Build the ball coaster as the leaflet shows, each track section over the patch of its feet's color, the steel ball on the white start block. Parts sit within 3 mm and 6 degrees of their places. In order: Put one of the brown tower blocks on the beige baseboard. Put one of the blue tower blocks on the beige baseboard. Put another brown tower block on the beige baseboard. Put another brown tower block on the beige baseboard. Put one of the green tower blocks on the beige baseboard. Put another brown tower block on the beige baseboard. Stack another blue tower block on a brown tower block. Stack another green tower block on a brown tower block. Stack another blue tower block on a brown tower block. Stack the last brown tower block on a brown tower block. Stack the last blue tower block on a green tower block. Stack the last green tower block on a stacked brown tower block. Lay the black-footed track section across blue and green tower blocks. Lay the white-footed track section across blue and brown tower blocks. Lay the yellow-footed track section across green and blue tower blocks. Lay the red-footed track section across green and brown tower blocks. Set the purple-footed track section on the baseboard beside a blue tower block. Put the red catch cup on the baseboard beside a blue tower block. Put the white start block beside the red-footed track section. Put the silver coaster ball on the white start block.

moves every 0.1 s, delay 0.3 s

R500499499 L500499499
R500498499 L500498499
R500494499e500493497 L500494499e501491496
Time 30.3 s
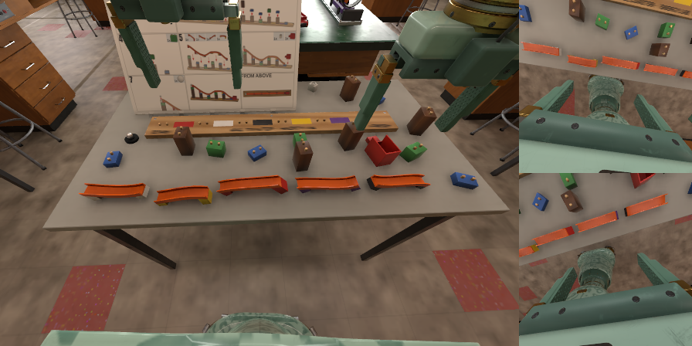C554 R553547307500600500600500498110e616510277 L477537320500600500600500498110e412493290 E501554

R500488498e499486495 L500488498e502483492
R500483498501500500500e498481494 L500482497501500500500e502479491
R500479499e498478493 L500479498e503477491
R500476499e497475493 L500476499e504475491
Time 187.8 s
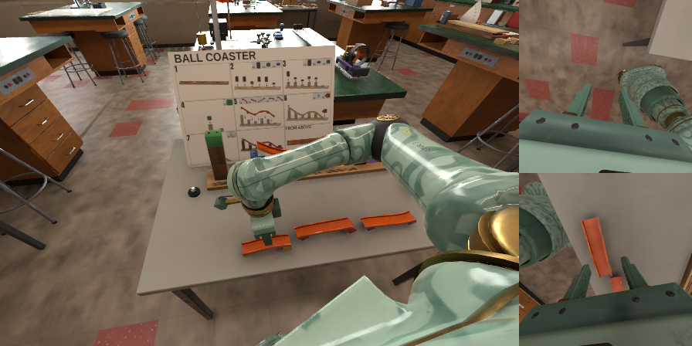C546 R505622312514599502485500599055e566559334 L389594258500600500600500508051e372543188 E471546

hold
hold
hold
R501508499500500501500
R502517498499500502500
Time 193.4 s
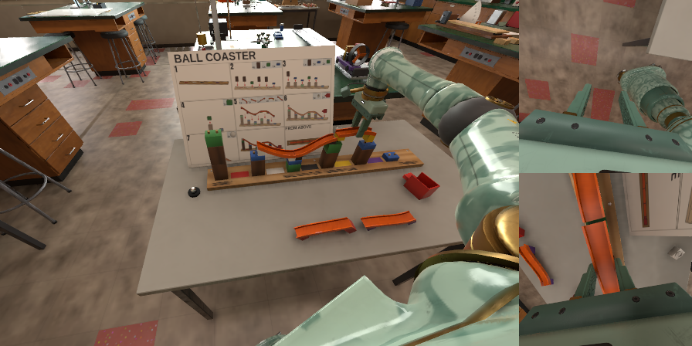C546 R586599397497600500486500599032e595546325 L389594258500600500600500508051e372543187 E471546

R500506500
R500505499
R500504499
hold
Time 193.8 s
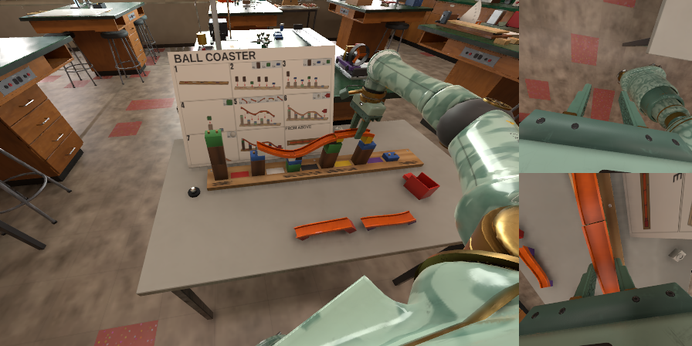C546 R585601397496600500485500599032e595546326 L389594258500600500600500508051e372543187 E471546

hold
hold
R500501500500500500515
hold
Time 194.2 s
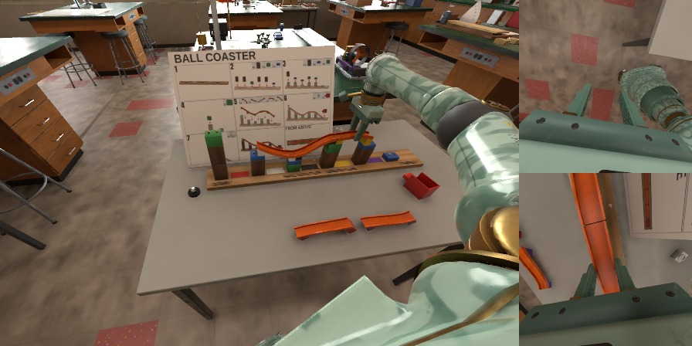C546 R585603397496600500485499599032e595547326 L389594258500600500600500508051e372543188 E471546

hold
hold
hold
hold
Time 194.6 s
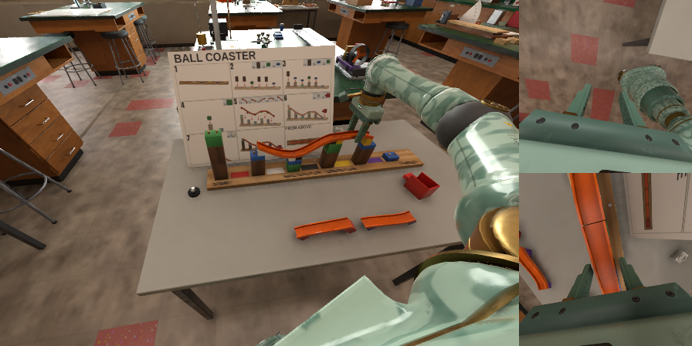C546 R585603397496600500485499599047e595547325 L389594258500600500600500508051e372543187 E471546

R500490499
R499480498
R495472489500500498500
R490470477500500496500
R483481465501500493500
R479497457501500491500
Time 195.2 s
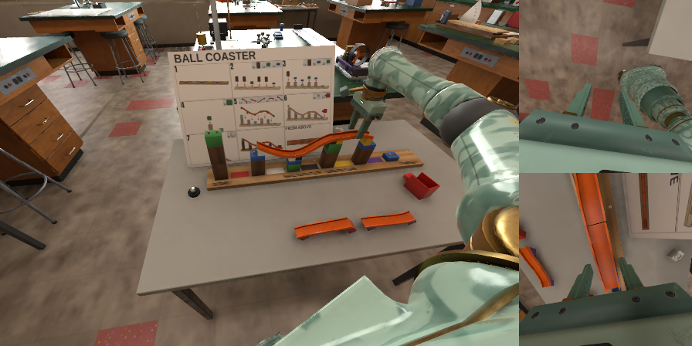C546 R585597396496600500485499599047e596546325 L389594258500600500600500508051e372543187 E471546

R478510453501500489500
R478516454501500489508
R478519454500500489500
R478520455500500489500
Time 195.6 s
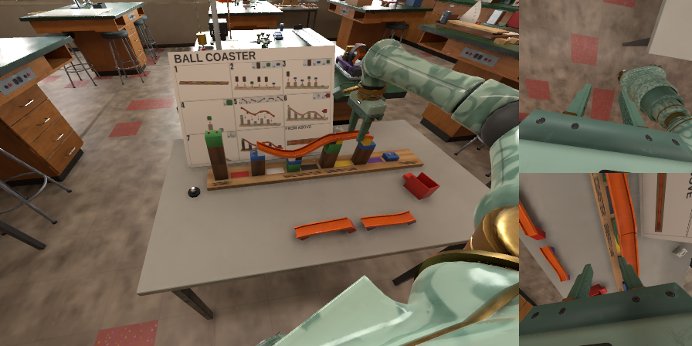C546 R577591380509600503485498599047e606542317 L389594258500600500600500508051e372543188 E471546

R479521455500500489500
R479521455501500489500
R478520455501500489500e486507512
R478520456501500488500e480509517
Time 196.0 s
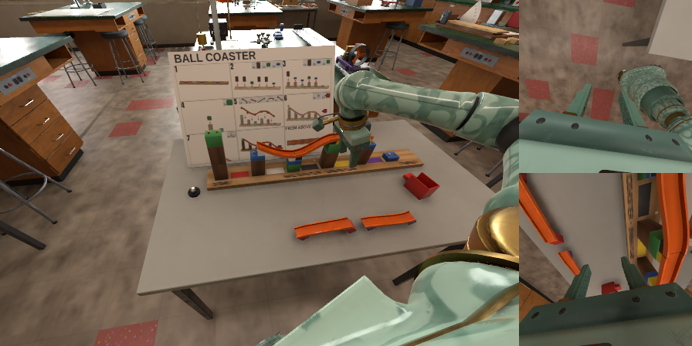C546 R567600360526596505485499599055e610543314 L389594258500600500600500508051e372543188 E471546

R478520456501500488500e474512520
R478522456501500489500
R480524460501500489500
R483525466501500490500
